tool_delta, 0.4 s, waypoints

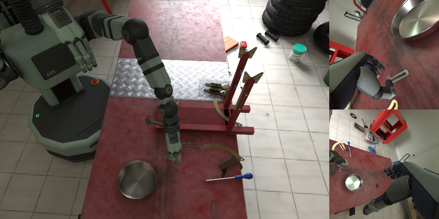R -208 410 447, 0 100 0, 67 0 -74, 81, tips 13 -10 103, 18 89 104, 3 90 105, -11 90 102. L 27 897 397, 3 100 4, -21 -3 98, 15, tips 14 -19 90, 14 -58 91, 5 -36 62, -8 -34 55. Camera 945, 0 83 56, 100 0 0

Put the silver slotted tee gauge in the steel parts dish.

R500500500500500500500 L488493515504504530501t500500500i500498501m500500501r500500500
